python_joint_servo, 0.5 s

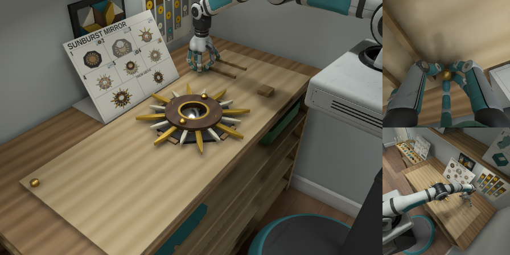R joints 7 84 37 0 59 -24, 778 -91 28, 0 0 -100, 96 29 0, 29, tips 0 -22 146, 22 -7 147, 14 19 147, -13 19 146, -108 -35 132. Torso joints 788. Base. Camera -111 902 743, 54 -57 -62, -72 -69 1
arm.servo_j([0.128, 1.459, 0.652, 0.004, 1.030, -0.426])
arm.gripper.move(0.029)
arm.move_thumb(0.000, -0.022, 0.146)
arm.move_index(0.022, -0.007, 0.147)
arm.move_middle(0.014, 0.019, 0.147)
arm.move_ring(-0.013, 0.019, 0.146)
arm.move_little(-0.108, -0.035, 0.132)
torso.move(0.788)
base.move(0.000, 0.000, 0.000)

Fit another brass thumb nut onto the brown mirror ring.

arm.gripper.move(0.008)
arm.move_thumb(0.000, -0.013, 0.146)
arm.move_index(0.017, -0.005, 0.147)
arm.move_middle(0.010, 0.015, 0.147)
arm.move_ring(-0.011, 0.015, 0.146)
arm.move_little(-0.111, -0.036, 0.129)
